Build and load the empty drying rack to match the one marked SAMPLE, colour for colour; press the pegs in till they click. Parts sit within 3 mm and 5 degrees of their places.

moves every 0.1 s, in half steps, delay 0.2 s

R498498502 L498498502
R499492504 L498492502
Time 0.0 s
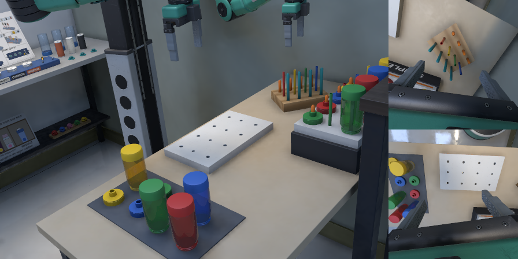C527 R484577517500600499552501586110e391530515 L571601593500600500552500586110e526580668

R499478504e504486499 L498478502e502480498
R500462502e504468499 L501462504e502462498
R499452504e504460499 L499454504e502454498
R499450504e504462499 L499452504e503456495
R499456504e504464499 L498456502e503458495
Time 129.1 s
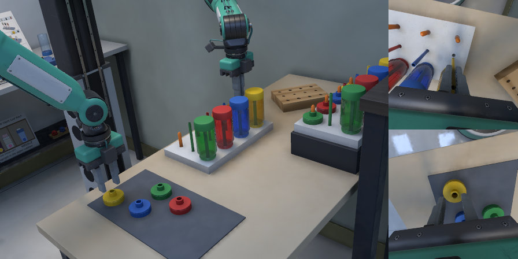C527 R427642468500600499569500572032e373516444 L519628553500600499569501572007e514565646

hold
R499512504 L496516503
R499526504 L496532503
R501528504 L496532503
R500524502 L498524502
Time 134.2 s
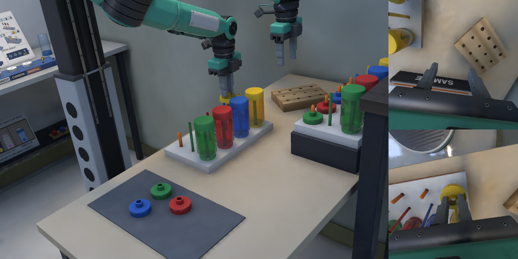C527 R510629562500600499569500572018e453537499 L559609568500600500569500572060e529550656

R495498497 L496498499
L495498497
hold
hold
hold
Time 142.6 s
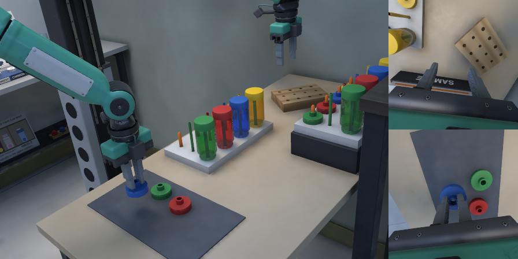C527 R448630457500600499569500572017e380511443 L559609568500600500569500572060e529550656

R547458587e554500504
R549470592
R547478593
R547480593
R547482595
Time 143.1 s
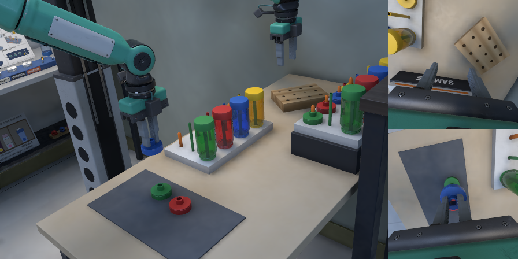C527 R460617479500600499569501572017e393511444 L559609568500600500569500572060e529550656

R549482594
R549482592
R547480593e580514533
R547482593e581512537
R549482592
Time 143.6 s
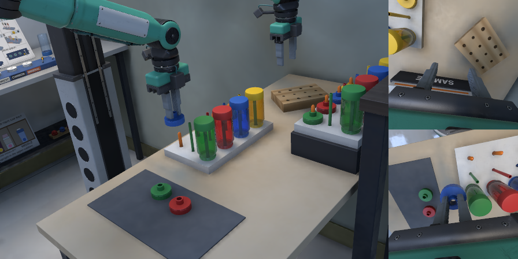C527 R474612505500600499569501572017e414516451 L559609568500600500569500572060e529550656

R546482591
R546484591
R547492593
R546506591
R543524585
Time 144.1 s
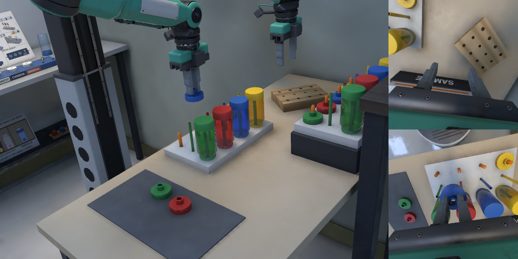C527 R489608533500600499569501572017e435521465 L559609568500600500569500572060e529550656

R533554565
R521578543
R508580519
R498568502
R495538497
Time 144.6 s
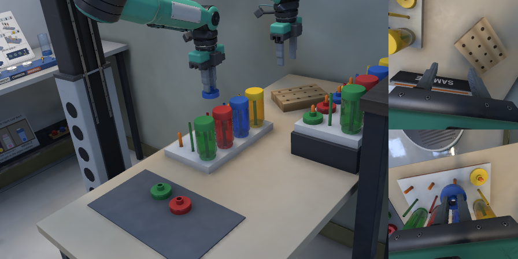C527 R497622549499600499569501572017e445532482 L559609568500600500569500572060e529550656

hold
hold
hold
hold
hold
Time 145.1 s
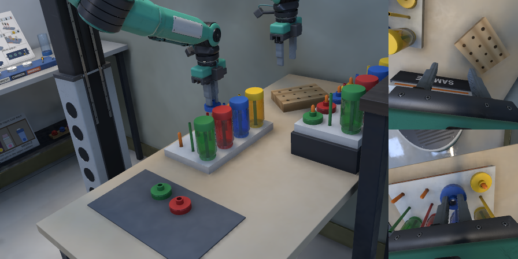C527 R497629549500600499569500572017e444535483 L559609568500600500569500572060e529550656

R496498499
R495498497
R495498497500502500500
hold
hold
R498508500
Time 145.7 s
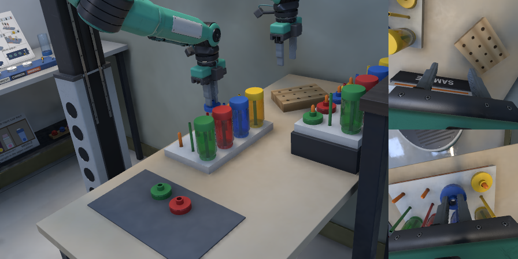C527 R497629548500600499570501572017e444535483 L559609568500600500569500572060e529550656

R498516500
R496522501
R496526501
R498530500
R500534500
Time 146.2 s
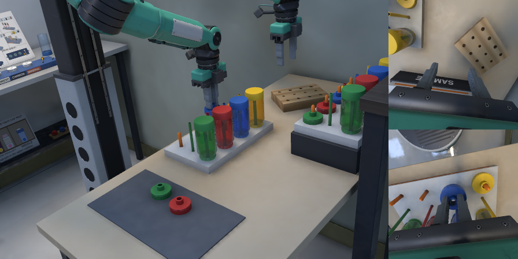C527 R497633548500600499570501572017e443537485 L559609568500600500569500572060e529550656

R498536498
R496534499
R498524498
R496516501
hold
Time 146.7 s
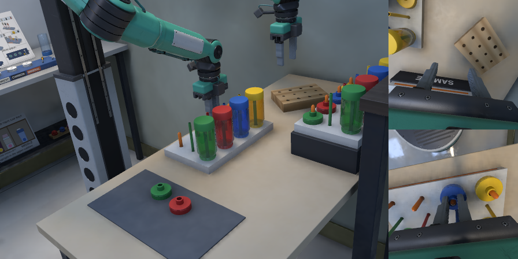C527 R497643548500600499570501572017e443542489 L559609568500600500569500572060e529550656

R498500500
hold
hold
R498500500500500500511
hold
hold
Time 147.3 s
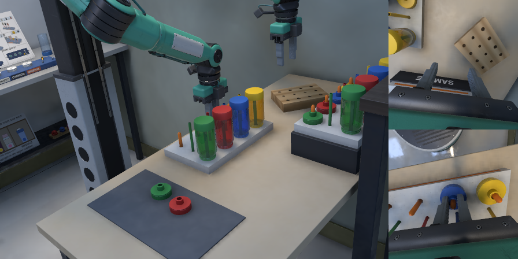C527 R497644548500600499570501572018e443542489 L559609568500600500569500572060e529550656

hold
R498482498
R498458498
R496432499
R496412499
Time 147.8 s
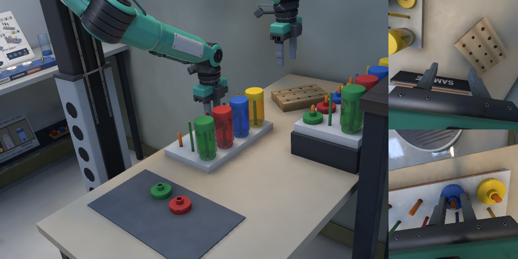C527 R497642548500600499570501572028e443540488 L559609568500600500569500572060e529550656

R493408483
R486416460
R479436433500500500504
R475458415
R471476406
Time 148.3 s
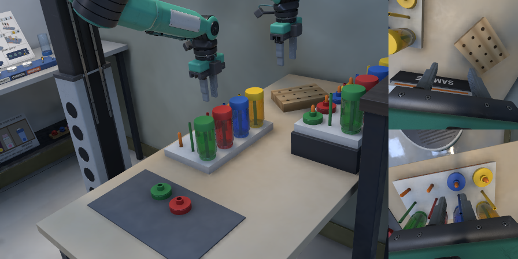C527 R495619542500600499570500572030e440527473 L559609568500600500569500572060e529550656

R471490404
R471498404
R471500404
R471502402
R471502402
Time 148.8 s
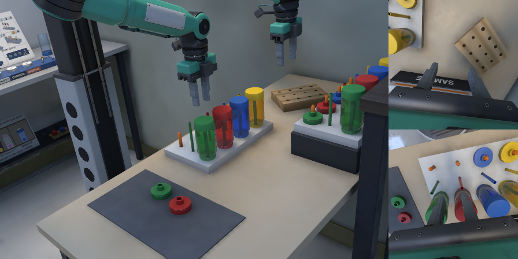C527 R488615516500600499570500572032e425519458 L559609568500600500569500572060e529550656

R471502402
R471502404
R473502403
R473502403
R471504404500498500500
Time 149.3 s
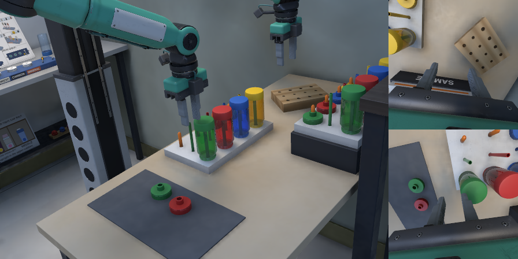C527 R481616489500600499570500572032e409514448 L559609568500600500569500572060e529550656

R471510406
R474522407
R475538413
R478558431
R487576454500500498500
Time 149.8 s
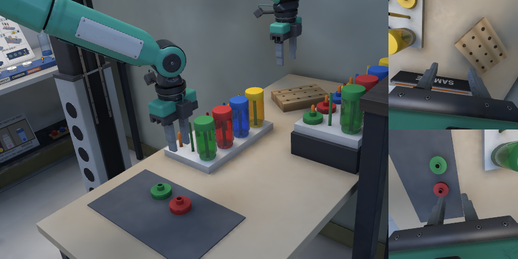C527 R473621462500600500569500572032e398513445 L559609568500600500569500572060e529550656

R493582475
R497574493
R498550502
R498520502
hold
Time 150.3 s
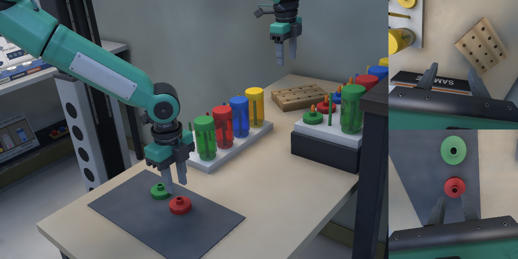C527 R471641453500600500569499572032e401524450 L559609568500600500569500572060e529550656

hold
hold
hold
hold
R501498504
hold
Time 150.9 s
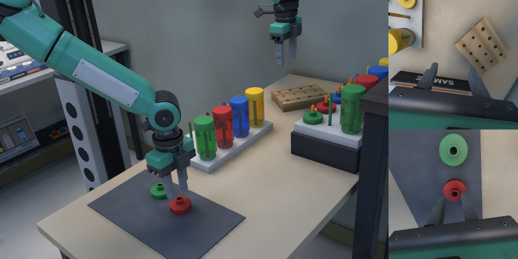C527 R471642453501600500569500572032e401525451 L559609568500600500569500572060e529550656

hold
hold
R497512505
R497526507
R497530507
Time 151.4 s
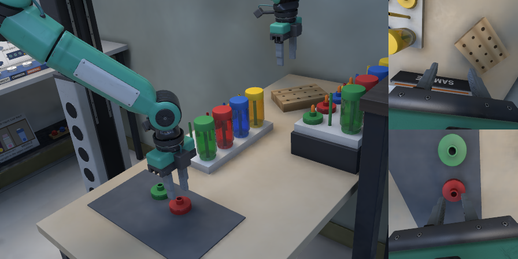C527 R471643453501600500569500572032e402526451 L559609568500600500569500572060e529550656

R499524504
R498512502
hold
hold
R498498500500500500468
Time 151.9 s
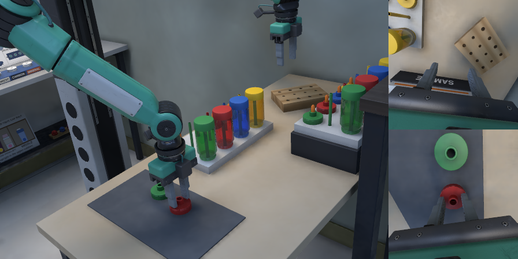C527 R471649454501600500569500572032e403529453 L559609568500600500569500572060e529550656

hold
R498498502
hold
R498494502
R498470500e502478489
R498442500
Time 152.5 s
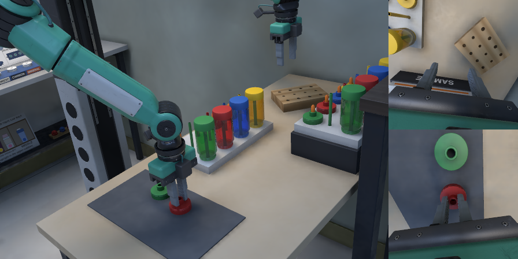C527 R471649454500600500569500572018e403529453 L559609568500600500569500572060e529550656

R499416504
R498402513
R502402532
R507416558
R512434581
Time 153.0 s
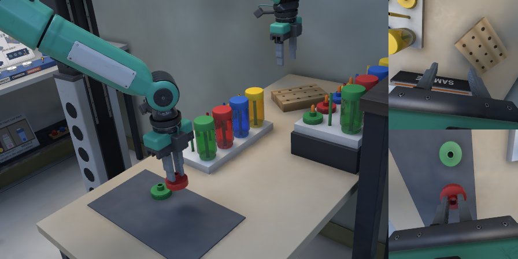C527 R471627457501600500569499572018e398515446 L559609568500600500569500572060e529550656

R514450593
R516466601
R514474605
R514478603
R514478603
